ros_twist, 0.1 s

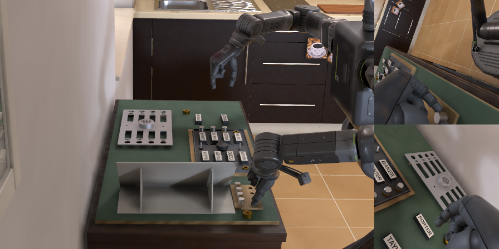R 407 -296 145, 1 0 -100, 90 43 1, 35, tips 15 12 125, 15 81 126, 6 44 74, -10 40 66, -21 39 59. L 363 332 34, 30 -16 -94, 46 89 0, 5, tips 15 -33 125, 15 -62 126, 7 -43 74, -10 -40 66, -22 -39 59. Base. Camera 607 1761 804, -4 -93 -37, -100 3 3

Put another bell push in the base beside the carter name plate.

right_twist: {linear: {x: 0.000, y: 0.000, z: 0.000}, angular: {x: 0.00, y: 0.00, z: 0.00}}
right_gripper: {position: 0.035}
right_thumb: {thumb_x: 0.000, thumb_y: 0.000, thumb_z: 0.000}
right_index: {index_x: 0.000, index_y: 0.000, index_z: 0.000}
right_middle: {middle_x: 0.000, middle_y: 0.000, middle_z: 0.000}
right_ring: {ring_x: 0.000, ring_y: 0.000, ring_z: 0.000}
right_little: {little_x: 0.000, little_y: 0.000, little_z: 0.000}
left_twist: {linear: {x: -0.001, y: -0.003, z: 0.042}, angular: {x: 0.00, y: 0.00, z: 0.00}}
left_gripper: {position: 0.000}
left_thumb: {thumb_x: 0.000, thumb_y: 0.000, thumb_z: 0.000}
left_index: {index_x: 0.000, index_y: 0.000, index_z: 0.000}
left_middle: {middle_x: 0.000, middle_y: 0.000, middle_z: 0.000}
left_ring: {ring_x: 0.000, ring_y: 0.000, ring_z: 0.000}
left_little: {little_x: 0.000, little_y: 0.000, little_z: 0.000}
cmd_vel: {linear: {x: 0.000, y: 0.000}, angular: {z: 0.00}}
